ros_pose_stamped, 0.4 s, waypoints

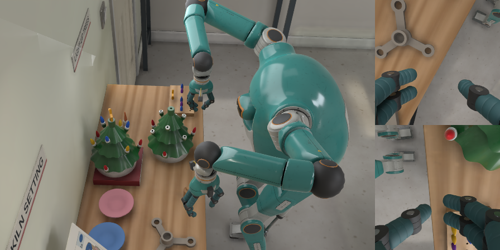R 330 -71 134, -1 -10 -100, 100 1 -1, 13, tips 0 -16 145, 12 14 146, -12 14 146. L 328 452 200, 0 0 -100, -91 -42 0, 48, tips 0 33 146, 12 -32 147, -12 -32 147. Base. Camera 402 1207 1282, -2 -71 -70, -100 -2 4
right_pose: {position: {x: 0.3299, y: -0.0711, z: 0.1337}, orientation: {x: 0.703, y: 0.709, z: -0.039, w: 0.030}}
right_gripper: {position: 0.0129}
right_thumb: {thumb_x: 0.0000, thumb_y: -0.0157, thumb_z: 0.1454}
right_index: {index_x: 0.0115, index_y: 0.0144, index_z: 0.1462}
right_middle: {middle_x: -0.0115, middle_y: 0.0142, middle_z: 0.1464}
left_pose: {position: {x: 0.3284, y: 0.4522, z: 0.2004}, orientation: {x: 0.841, y: -0.540, z: 0.000, w: 0.001}}
left_gripper: {position: 0.0476}
left_thumb: {thumb_x: 0.0000, thumb_y: 0.0329, thumb_z: 0.1458}
left_index: {index_x: 0.0115, index_y: -0.0318, index_z: 0.1467}
left_middle: {middle_x: -0.0115, middle_y: -0.0317, middle_z: 0.1467}
base: {forward: 0.0000, left: 0.0000, turn_left: 0.000}

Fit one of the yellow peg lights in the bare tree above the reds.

right_pose: {position: {x: 0.3626, y: -0.1913, z: 0.1029}, orientation: {x: 0.704, y: 0.710, z: -0.011, w: 0.006}}
right_gripper: {position: 0.0132}
right_thumb: {thumb_x: 0.0000, thumb_y: -0.0161, thumb_z: 0.1451}
right_index: {index_x: 0.0115, index_y: 0.0148, index_z: 0.1463}
right_middle: {middle_x: -0.0115, middle_y: 0.0145, middle_z: 0.1465}
left_pose: {position: {x: 0.3284, y: 0.4518, z: 0.2001}, orientation: {x: 0.841, y: -0.540, z: 0.000, w: 0.000}}
left_thumb: {thumb_x: 0.0000, thumb_y: 0.0331, thumb_z: 0.1458}
left_index: {index_x: 0.0115, index_y: -0.0319, index_z: 0.1466}
left_middle: {middle_x: -0.0115, middle_y: -0.0318, middle_z: 0.1467}
